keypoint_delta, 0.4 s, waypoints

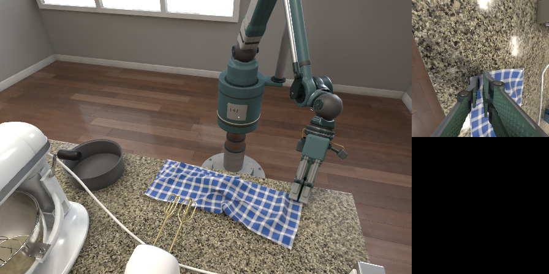R 322 690 540, -21 87 -45, -38 -50 -78, 11. Camera 723, 0 63 77, 100 0 0

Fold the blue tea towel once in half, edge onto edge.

R501499502505506510494490486
